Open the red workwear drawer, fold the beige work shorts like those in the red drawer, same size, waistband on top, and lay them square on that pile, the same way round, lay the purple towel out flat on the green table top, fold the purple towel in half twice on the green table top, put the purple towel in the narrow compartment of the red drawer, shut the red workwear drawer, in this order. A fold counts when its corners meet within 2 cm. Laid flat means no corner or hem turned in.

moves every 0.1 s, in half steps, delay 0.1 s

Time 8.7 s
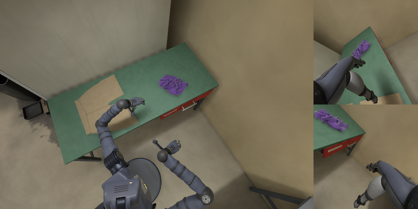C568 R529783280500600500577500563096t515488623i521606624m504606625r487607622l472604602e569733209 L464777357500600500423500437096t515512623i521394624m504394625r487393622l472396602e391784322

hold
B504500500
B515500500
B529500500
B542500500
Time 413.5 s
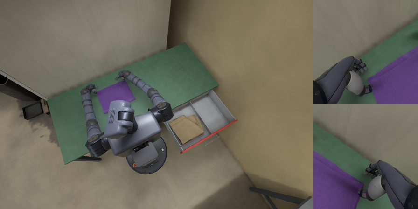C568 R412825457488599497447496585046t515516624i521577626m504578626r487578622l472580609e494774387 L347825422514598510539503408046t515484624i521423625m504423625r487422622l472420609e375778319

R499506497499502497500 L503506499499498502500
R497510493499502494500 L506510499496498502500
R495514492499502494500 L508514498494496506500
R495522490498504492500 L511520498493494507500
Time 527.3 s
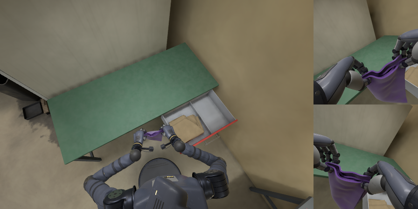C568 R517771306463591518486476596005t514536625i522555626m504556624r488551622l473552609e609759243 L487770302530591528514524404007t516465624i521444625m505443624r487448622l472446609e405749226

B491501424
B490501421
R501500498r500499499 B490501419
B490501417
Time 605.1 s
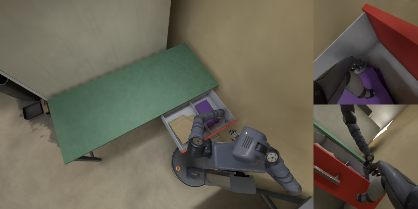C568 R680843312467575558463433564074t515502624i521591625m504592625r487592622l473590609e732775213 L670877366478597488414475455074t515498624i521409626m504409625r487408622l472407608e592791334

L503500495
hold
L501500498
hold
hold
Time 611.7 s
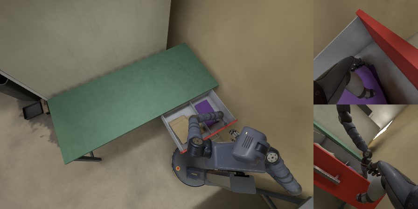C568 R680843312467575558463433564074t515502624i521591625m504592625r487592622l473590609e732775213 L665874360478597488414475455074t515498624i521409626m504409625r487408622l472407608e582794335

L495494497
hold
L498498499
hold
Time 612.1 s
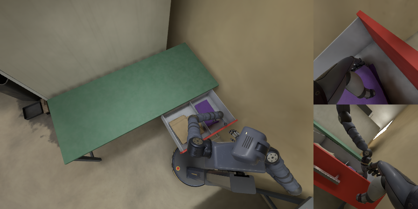C568 R680843312467575558463433564074t515502624i521591625m504592625r487592622l473590609e732775213 L664873359478597488414475455074t515498624i521409626m504409625r487408622l472407608e581794335

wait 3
L502498501
L503498502
L506500502
L509502504
L509502504
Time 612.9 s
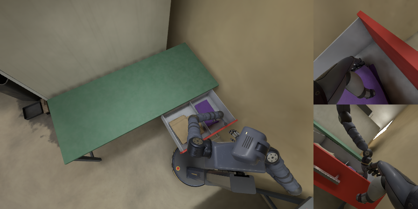C568 R680843312467575558463433564074t515502624i521591625m504592625r487592622l473590609e732775213 L665873360478597488414475455074t515498624i521409626m504409625r487408622l472407608e582794335

L508500505
L510500507
L510502507
L511502505
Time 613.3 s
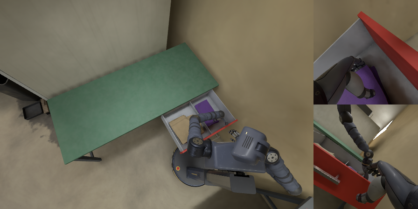C568 R680843312467575558463433564074t515502624i521591625m504592625r487592622l473590609e732775213 L667874361478597488414475455074t515498624i521409626m504409625r487408622l472407608e585794335

L509502504
L509502504
L508504505
L508504505
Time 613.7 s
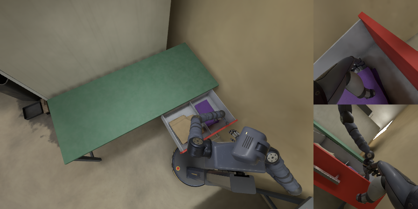C568 R680843312467575558463433564074t515502624i521591625m504592625r487592622l473590609e732775213 L669874362478597488414475455074t515498624i521409626m504409625r487408622l472407608e588793334

L508506505
L509508504
L508508503
L504508500
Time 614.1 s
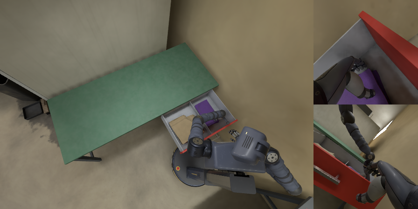C568 R680843312467575558463433564074t515502624i521591625m504592625r487592622l473590609e732775213 L671876363478597488414475455074t515498624i521409626m504409625r487408622l472407608e592793333

L501508498
L500506500
L500502500
hold
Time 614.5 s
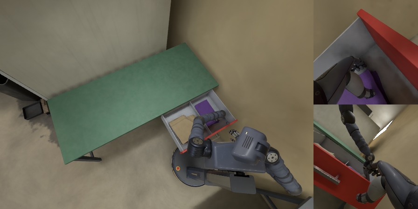C568 R680843312467575558463433564074t515502624i521591625m504592625r487592622l473590609e732775213 L672877363478597488414475455074t515498624i521409626m504409625r487408622l472407608e592793332

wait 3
L498502499
L497502498
L496500495
L496500495
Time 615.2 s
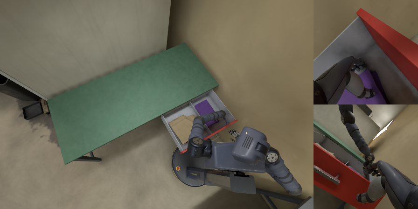C568 R680843312467575558463433564074t515502624i521591625m504592625r487592622l473590609e732775213 L671877362478597488414475455074t515498624i521409626m504409625r487408622l472407608e592794332

L493502496
L492502495
L490500493
L490500493
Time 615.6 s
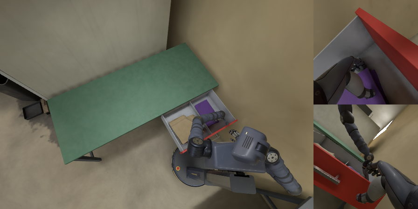C568 R680843312467575558463433564074t515502624i521591625m504592625r487592622l473590609e732775213 L670877361478597488414475455074t515498624i521409626m504409625r487408622l472407608e589794332

L489500495
L492500495
L492500495
L491500496e488496507
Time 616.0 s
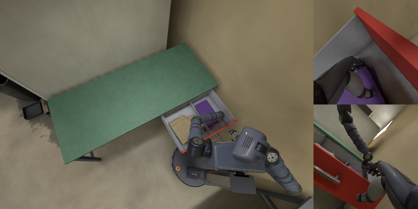C568 R680843312467575558463433564074t515502624i521591625m504592625r487592622l473590609e732775213 L668877360478597488414475455074t515498624i521409626m504409625r487408622l472407608e586795333

L492500497
L495500497
hold
L498500499
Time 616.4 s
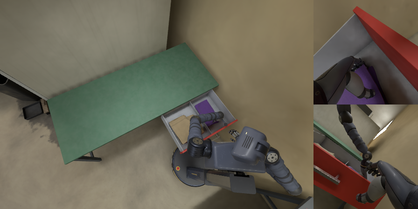C568 R680843312467575558463433564074t515502624i521591625m504592625r487592622l473590609e732775213 L666877359478597488414475455074t515498624i521409626m504409625r487408622l472407608e585795334

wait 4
L500498500
L500496500
L497494501
L496494500
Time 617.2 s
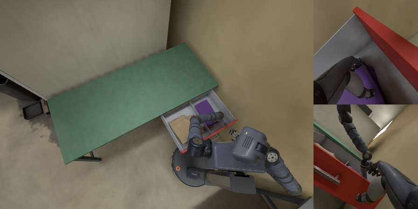C568 R680843312467575558463433564074t515502624i521591625m504592625r487592622l473590609e732775213 L666877359478597488414475455074t515498624i521409626m504409625r487408622l472407608e584795334

L495494497
L495496497
L493498496
L492500497
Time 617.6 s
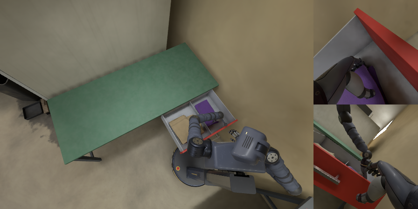C568 R680843312467575558463433564074t515502624i521591625m504592625r487592622l473590609e732775213 L665876359478597488414475455074t515498624i521409626m504409625r487408622l472407608e582795335

L492500497
L493500496
L492500495
L493500496
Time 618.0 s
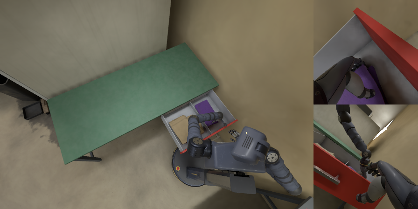C568 R680843312467575558463433564074t515502624i521591625m504592625r487592622l473590609e732775213 L664876358478597488414475455074t515498624i521409626m504409625r487408622l472407608e580795335

L495500497
hold
L497500501
hold
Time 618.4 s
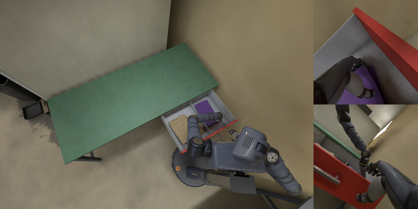C568 R680843312467575558463433564074t515502624i521591625m504592625r487592622l473590609e732775213 L663876358478597488414475455074t515498624i521409626m504409625r487408622l472407608e580795335

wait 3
L500498500
L500496500
L500496500
L500494500
L500492500
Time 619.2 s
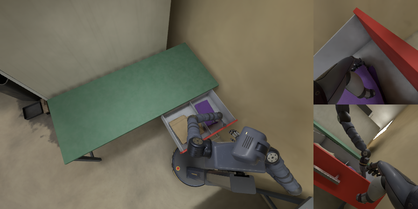C568 R680843312467575558463433564074t515502624i521591625m504592625r487592622l473590609e732775213 L663875358478597488414475455074t515498624i521409626m504409625r487408622l472407608e579795335

L500492500
L500492500
L502492501
L502494501
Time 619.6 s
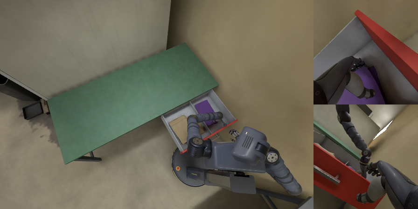C568 R680843312467575558463433564074t515502624i521591625m504592625r487592622l473590609e732775213 L663873358478597488414475455074t515498624i521409626m504409625r487408622l472407608e579794336

L503494502
L503494502
L505494503
L505494503
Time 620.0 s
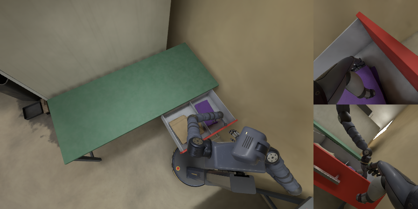C568 R680843312467575558463433564074t515502624i521591625m504592625r487592622l473590609e732775213 L664872358478597488414475455074t515498624i521409626m504409625r487408622l472407608e580794336

L505496503
L505498503
hold
L502498501
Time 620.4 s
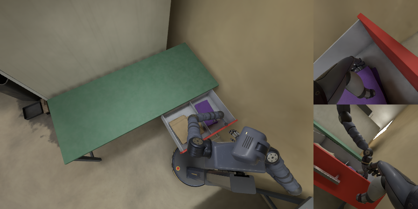C568 R680843312467575558463433564074t515502624i521591625m504592625r487592622l473590609e732775213 L665872359478597488414475455074t515498624i521409626m504409625r487408622l472407608e581793336

hold
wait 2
L503500499
hold
L503500502
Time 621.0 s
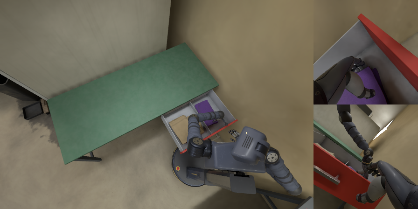C568 R680843312467575558463433564074t515502624i521591625m504592625r487592622l473590609e732775213 L665871359478597488414475455074t515498624i521409626m504409625r487408622l472407608e581793336

L505502503
L508502503
L508504503
L509504504
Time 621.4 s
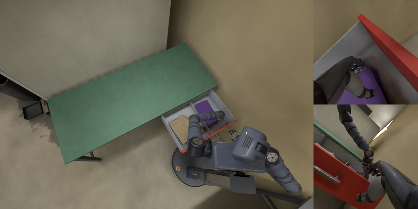C568 R680843312467575558463433564074t515502624i521591625m504592625r487592622l473590609e732775213 L667872360478597488414475455074t515498624i521409626m504409625r487408622l472407608e583793335

L509506504
L508508503
L503510502
L502510501
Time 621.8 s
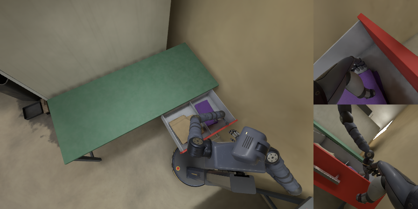C568 R680843312467575558463433564074t515502624i521591625m504592625r487592622l473590609e732775213 L668874360478597488414475455074t515498624i521409626m504409625r487408622l472407608e586793335

L503510499
L503512499
L500512500
L500512500
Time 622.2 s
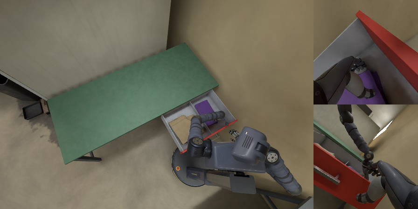C568 R680843312467575558463433564074t515502624i521591625m504592625r487592622l473590609e732775213 L669876360478597488414475455074t515498624i521409626m504409625r487408622l472407608e587794333

L497508498
L493504496
L492502495
L490502493
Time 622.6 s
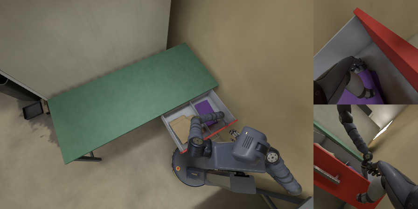C568 R680843312467575558463433564074t515502624i521591625m504592625r487592622l473590609e732775213 L668877360478597488414475455074t515498624i521409626m504409625r487408622l472407608e586795333

L490500493
L489500495
L489500495
L490500493
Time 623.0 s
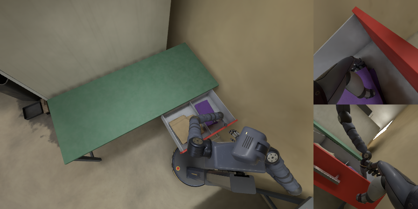C568 R680843312467575558463433564074t515502624i521591625m504592625r487592622l473590609e732775213 L665877358478597488414475455074t515498624i521409626m504409625r487408622l472407608e583796333

L492500495
L495500497
L497500498
L498500499
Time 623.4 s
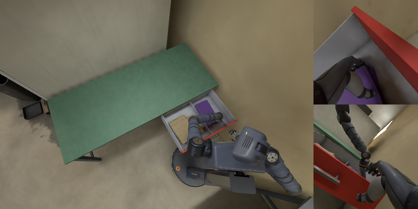C568 R680843312467575558463433564074t515502624i521591625m504592625r487592622l473590609e732775213 L664877358478597488414475455074t515498624i521409626m504409625r487408622l472407608e582796333

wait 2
Lt500497500m500501500r500505500l500504501
L502500501t501491500i500503500m500502500r500506500l500505501
L503500502t501484500i500507500m500505500
L503500502t501477498i500513500m500508500r500504500l500500499
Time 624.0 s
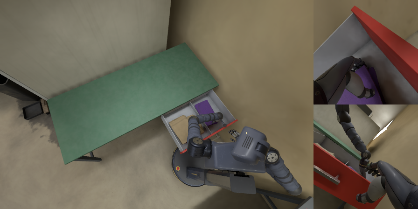C568 R680843312467575558463433564074t515502624i521591625m504592625r487592622l473590609e732775213 L664877358478597488414475455066t515492624i521411626m504410625r487413622l473415610e582796333

L503500502t501480497i500513499m500509499r500505500l499501499
L503502502t500489498m500507499r500506500l499501499
Lt500501500i500501500m500502500r500503500l500503499
L503500502499500502500t499510502i500497501l499498498
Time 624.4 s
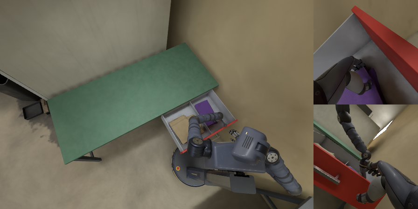C568 R680843312467575558463433564074t515502624i521591625m504592625r487592622l473590609e732775213 L665878358478597488414475455034t516472622i521424625m504420624r487419622l473419611e583796333

L503500502t499516502i500493501m500497501r500497500l499495498
L503500502i500497500m500499500r500499500l499496499
L502502501t500508500i500498499
L503500502t500501500i500501500m500502500r500502500l500502500
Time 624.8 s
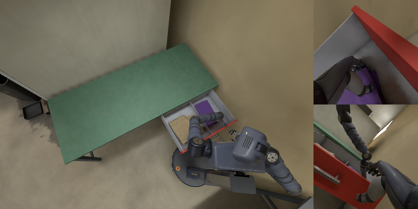C568 R680843312467575558463433564074t515502624i521591625m504592625r487592622l473590609e732775213 L666878359477596488415474455053t515487624i521419626m504418625r487418622l472416610e585795333

L503500502
L503500502t500497500i500503500m500503500r500503500l500502500
L503502502499502502500t500491500i500504500m500501500r500505500l500505500
Lt501482498i500508499m500503500r500505500
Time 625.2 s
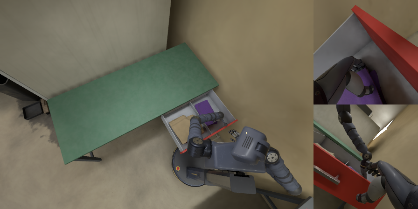C568 R680843312467575558463433564074t515502624i521591625m504592625r487592622l473590609e732775213 L666878359477596488415474455050t515486624i521421625m504421625r487420622l472419610e586795333

L503500502t501476495i500512498m500506499r500505500l500505500
Lt501479495i500512498m500508499r500506500l500505500
L503500502t500491498i500507499m500507499r500507500l500506500
L503500502t500499500i500503500m500504500r500506500l500505500
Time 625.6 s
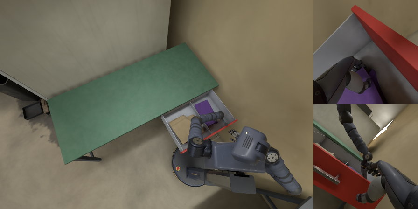C568 R680843312467575558463433564074t515502624i521591625m504592625r487592622l473590609e732775213 L667878359476596487414473456018t516463621i521433624m504428624r487427622l472426610e587795333

L503500502t500504502i500499501m500501501r500502500l500502500
L503502502499500502500t499509502i500497501m500499501r500498500l500499500
L503502502t499512503i500495501m500498501r500497500l500497500
Li500497501m500500501r500499500l500498500
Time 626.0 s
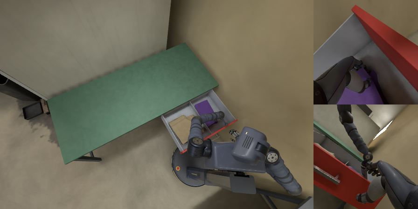C568 R680843312467575558463433564074t515502624i521591625m504592625r487592622l473590609e732775213 L668878360475596487415472456024t515470623i521432625m504429625r487429622l472428610e589795332

L502500501t500507501m500501500
L503502502t500504500
Lt500503500
hold
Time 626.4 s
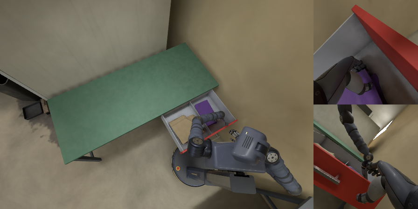C568 R680843312467575558463433564074t515502624i521591625m504592625r487592622l473590609e732775213 L668878360475596487415472456034t515478624i521429626m504429625r487429622l472427610e590794332

hold
Lt499500500
L497502501501500498500
L497506498502500497500t500499500
L497508498503500495500
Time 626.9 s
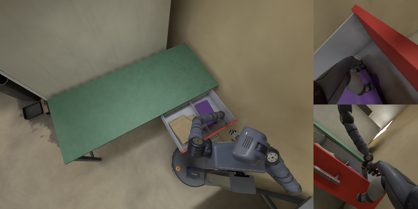C568 R680843312467575558463433564074t515502624i521591625m504592625r487592622l473590609e732775213 L669879360476596487414473456034t515479624i521430626m504429625r487429622l472427610e589795332

L496508500t500499500
Lt500498500
Lt500496500i500502500m500501500r500506500l500506500
Lt501487497i500506498m500503499l500507500
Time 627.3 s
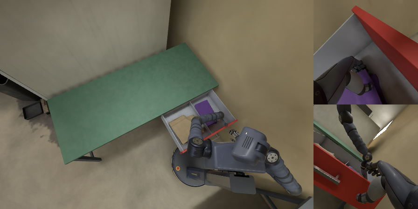C568 R680843312467575558463433564074t515502624i521591625m504592625r487592622l473590609e732775213 L669879360478597489414476456033t515478624i521430625m504429625r487429622l472427610e588795332

Lt502479494i500511497m500506498r500505500
L498504499t502478493i500511497m500506498r500503500l501503500
Lt502484495
Lt501490498i500504500m500503500r500503499l500502500
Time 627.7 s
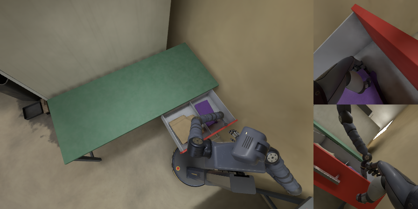C568 R680843312467575558463433564074t515502624i521591625m504592625r487592622l473590609e732775213 L668879360478597489414475456012t516464621i521439623m504434624r487435622l472434610e588795332

L501504498t500495499i500502500l500502500
Lt500498500i500502500r500504500l500503500
L499506497t500500501i500501500m500502500r500504500l500503500
Lt499502501i500500501
Lm500501500
L498504499t500504501i500499500m500500501r500499500l500498500
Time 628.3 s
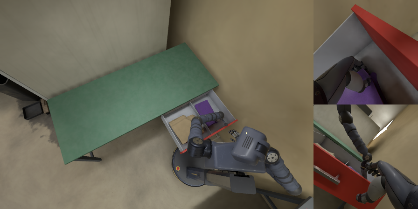C568 R680843312467575558463433564074t515502624i521591625m504592625r487592622l473590609e732775213 L668879360478597489414475456015t516467623i521438625m504436625r487439622l472437610e588795332

Lt500502501r500502500l500501500
Lt500493499i500504499m500502500
Lt501484495i499509497m500504498
Lt502481494i499510497m500505498
L498506499i500509497m500505498
Li500508498r500502499l500501500
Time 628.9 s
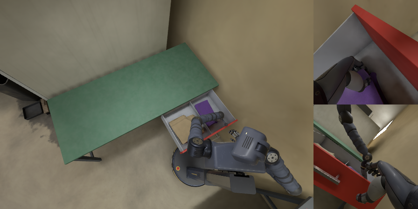C568 R680843312467575558463433564074t515502624i521591625m504592625r487592622l473590609e732775213 L668879360478597489414475456008t516463623i521441624m504438624r487440622l472439610e588795332

L498504499t502484494
Li499509498m500505499r501503499l500501500
Lt502483494i499509497l500501500
Ll500502500
Lt502482493i500510496m500506498r500503500
hold
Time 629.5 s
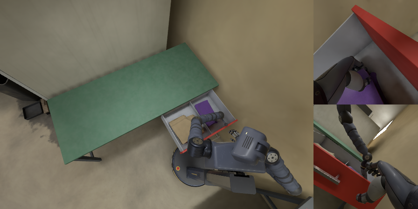C568 R680843312467575558463433564074t515502624i521591625m504592625r487592622l473590609e732775213 L668879360478597489414475456007t516463623i521442624m504439625r487442622l472442610e588795332

L498506499i500510497
hold
hold
Lt502481493i499510496r500503499l500501500
Lm501506498
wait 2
L500502500
L498502499
L497502498
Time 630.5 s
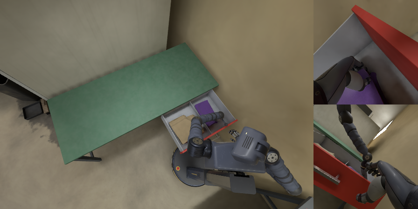C568 R680843312467575558463433564074t515502624i521591625m504592625r487592622l473590609e732775213 L668879360478597489414475456007t516462623i521442625m504439625r487443622l472443610e588795332

L497498498
L497492498500498500500i500511496
L497488498
L498486499i499511496
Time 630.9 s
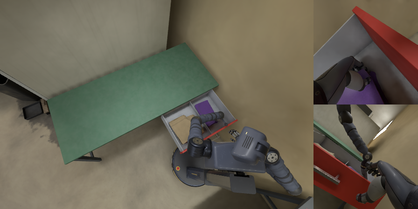C568 R680843312467575558463433564074t515502624i521591625m504592625r487592622l473590609e732775213 L668877360478597488414475455007t516462623i521442625m504439625r487443622l472443610e586795333

L498484499
L498484499
L498484499
L497488501
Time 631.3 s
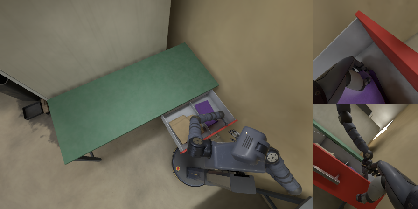C568 R680843312467575558463433564074t515502624i521591625m504592625r487592622l473590609e732775213 L667874360478597489414475455007t516462623i521442625m504439625r487443622l472443610e584795334

L497490501
L498494499
L501496498
L500498500
